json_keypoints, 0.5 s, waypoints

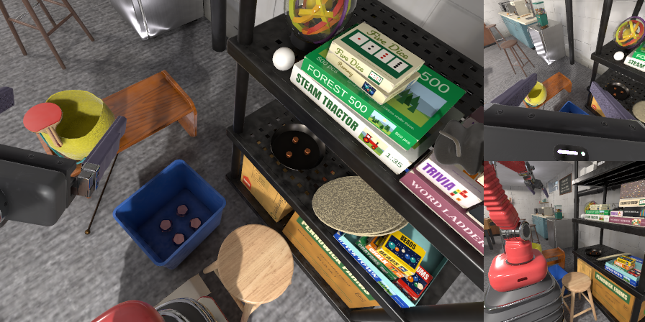R 266 340 1263, 53 71 -47, 69 -68 -24, 128. Camera 289 22 1567, 34 35 -87, 78 -62 6
{"arm": {"points": [201.7, 254.9, 1319.3, 214.4, 390.0, 1281.0, 316.9, 289.3, 1245.5]}}

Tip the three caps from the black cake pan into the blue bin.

{"arm": {"points": [283.4, 302.2, 1243.4, 310.0, 420.5, 1171.5, 398.4, 302.2, 1161.8]}}
